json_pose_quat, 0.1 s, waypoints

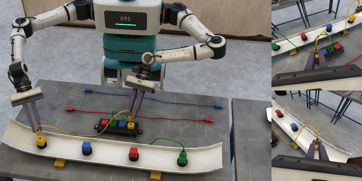R 687 -295 116, 59 38 -71, 55 -84 0, 15. L 539 80 93, 68 -21 -71, -30 -96 0, 15. Base. Camera 1616 262 1192, -74 -11 -66, -13 99 -2
{"right": {"position": [0.687, -0.295, 0.116], "rotation": [0.107, -0.886, -0.264, -0.365], "gripper": 0.015}, "left": {"position": [0.539, 0.080, 0.093], "rotation": [0.055, 0.914, -0.139, 0.378], "gripper": 0.015}, "base": [0.000, 0.000, 0.000]}

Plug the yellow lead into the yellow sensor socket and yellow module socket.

{"right": {"position": [0.687, -0.296, 0.112], "rotation": [0.104, -0.887, -0.269, -0.362], "gripper": 0.000}, "left": {"position": [0.539, 0.080, 0.089], "rotation": [0.055, 0.913, -0.136, 0.379], "gripper": 0.000}}
